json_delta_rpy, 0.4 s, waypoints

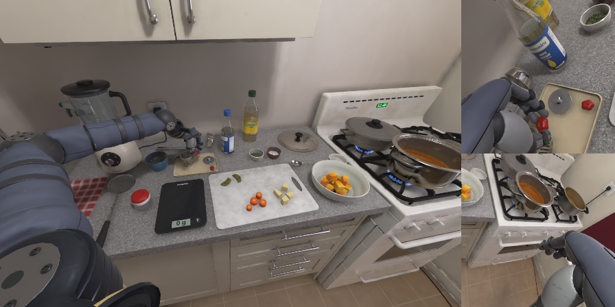R 465 -396 1262, 0 0 -100, 100 0 0, 96, tips 15 -12 123, 21 106 124, 4 106 125, -13 107 122, -28 104 102. L 561 500 1006, 0 1 -100, -100 -6 0, 15, tips 15 -31 124, 25 -61 126, 6 -61 125, -10 -42 56, -22 -42 51. Base. Head 32 38. Camera 124 46 1474, 67 42 -61, 53 -85 0

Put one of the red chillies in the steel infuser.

{"right": {"position": {"x": -0.9, "y": -1.0, "z": -0.3}}, "left": {"position": {"x": 0.5, "y": 26.4, "z": 2.2}, "rotation": {"roll": -0.1, "pitch": 0.0, "yaw": 17.0}, "grip": 0.01, "thumb": {"thumb_x": 1.8, "thumb_y": -12.0, "thumb_z": -3.7}, "index": {"index_x": -1.5, "index_y": 6.7, "index_z": -2.0}, "middle": {"middle_x": -0.1, "middle_y": 4.8, "middle_z": -2.0}, "ring": {"ring_x": 0.5, "ring_y": 1.2, "ring_z": 0.8}, "little": {"little_x": 0.6, "little_y": 0.4, "little_z": 0.4}}, "base": {"forward": 0.7, "left": 0.0, "turn_left": -0.1}}
